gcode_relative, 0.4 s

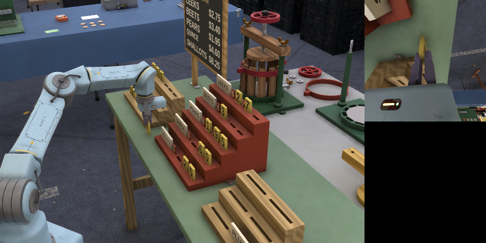R 716 -5 62, 1 0 -100, -76 65 0, 6. Base. Camera -555 -861 893, 77 42 -48, 47 -88 -3

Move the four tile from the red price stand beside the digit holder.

G91 G1 X-2.3 Y-1.3 Z-4.9 A-0.5 B-0.1 C0.0 S0.0
